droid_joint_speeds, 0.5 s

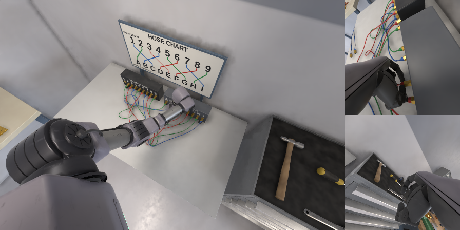R joints -25 15 140 0 -50 0, 406 -311 296, 48 -15 -86, 87 20 45, 12, tips 16 27 109, 23 66 110, 5 44 74, -11 40 66, -27 37 59. L joints 18 16 64 8 -93 135, 459 443 41, 31 -27 -91, 73 -55 41, 0, tips 15 -35 108, 21 -54 110, 5 -45 63, -12 -43 56, -28 -40 51. Torso joints 601. Base. Head 59 62. Camera 193 55 896, 24 40 -88, 86 -51 0

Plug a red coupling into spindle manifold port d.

[0.02, -0.02, 0.00, 0.01, -0.01, -0.02, 0.87, 0.000, 0.000, 0.000, 0.000, 0.000, 0.000, 0.000, 0.000, 0.000, 0.000, 0.000, 0.000, 0.000, 0.000, 0.000, 0.11, 0.01, -0.15, -0.01, 0.04, -0.04, 1.00, 0.000, 0.000, 0.000, 0.000, 0.000, 0.000, 0.000, 0.000, 0.000, 0.000, 0.000, 0.000, 0.000, 0.000, 0.000, 0.000, 0.000, 0.000, 0.000, 0.00, 0.00]
